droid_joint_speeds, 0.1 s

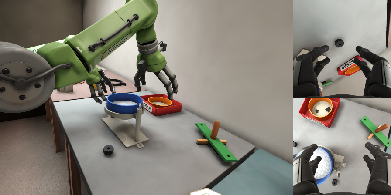R joints -13 -27 64 87 141 119 -137, 508 -90 195, 44 13 -89, 35 -94 4, 117, tips 18 -69 147, 18 64 147, -18 65 146, -18 -65 147. L joints 0 -34 28 115 152 95 20, 432 194 80, 50 -1 -87, 59 74 33, 65, tips 18 41 147, 18 -40 147, -18 -40 147, -18 40 147. Torso joints 807. Base. Camera 161 -502 355, 56 75 -34, 82 -56 11

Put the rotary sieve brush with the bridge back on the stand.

[0.32, 0.40, -0.20, -0.27, 0.01, -0.27, 0.31, 0.19, 0.000, 0.034, -0.002, 0.000, -0.033, -0.002, 0.000, -0.044, -0.001, 0.000, 0.039, -0.001, 0.00, 0.00, 0.00, 0.00, 0.00, 0.00, 0.00, 0.48, 0.000, 0.000, 0.000, 0.000, 0.000, 0.000, 0.000, 0.000, 0.000, 0.000, 0.000, 0.000, 0.000, 0.000, 0.000, 0.00]
